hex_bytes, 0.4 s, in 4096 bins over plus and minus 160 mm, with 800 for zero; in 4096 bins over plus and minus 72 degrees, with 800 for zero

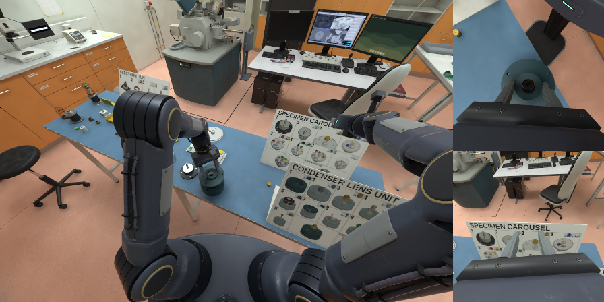R 441 396 471, 22 57 79, 96 0 -27, 40. L -70 612 375, 18 93 -32, -87 0 -50, 56. Base. Camera 726, 0 77 64, 100 0 0

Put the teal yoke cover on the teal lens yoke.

800800800800800800A207ED80D86A7FB7E87FF952800800800
